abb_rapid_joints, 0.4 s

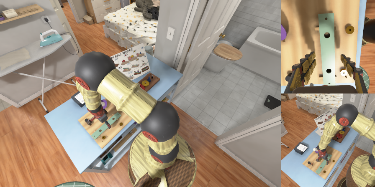R joints -15 13 44 104 1 19 100, 454 113 65, -1 0 -100, -100 -7 1, 78. Torso joints 347. Base. Camera 29 145 966, 41 -39 -83, -68 -73 0
MoveAbsJ [-14.6,13.4,43.9,103.8,0.6,19.2,99.9], vmax, fine, tool0;
g_MoveTo 77.8;
Set_torso [346.8];
Set_base [0.0,0.0,0.0];

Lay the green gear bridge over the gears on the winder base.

MoveAbsJ [-14.7,16.4,45.2,101.8,0.9,16.8,99.8], vmax, fine, tool0;
g_MoveTo 61.8;
Set_base [0.0,0.1,0.0];
